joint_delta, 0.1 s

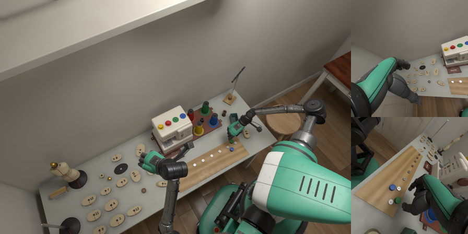R joints 22 93 -53 112 122 -38 -77, 332 -331 96, 0 -1 -100, 34 94 -1, 25, tips 15 19 124, 15 75 125, 6 44 74, -10 40 66, -21 39 60. L joints 110 43 -50 94 75 -115 43, 463 206 617, 0 0 -100, -100 0 0, 96, tips 15 12 123, 21 -106 124, 4 -106 125, -13 -107 122, -28 -104 102. Torso joints 298. Base. Camera 218 357 1507, 32 -36 -88, -79 -61 -4

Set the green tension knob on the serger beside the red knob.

R498492498493495502498499t500500500i500501500m500500500r500500499l500500500
